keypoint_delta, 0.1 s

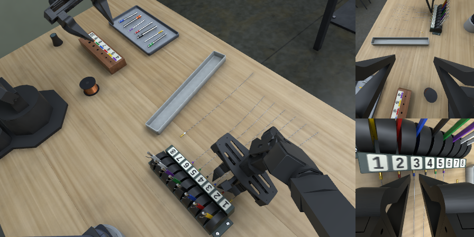R 8 603 251, -51 85 14, -58 -45 68, 14. L -251 416 582, 55 72 -42, -64 5 -77, 66. Camera 632, -11 81 58, 99 14 0

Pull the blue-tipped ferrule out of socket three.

R495507500501500498501501498 L500500500
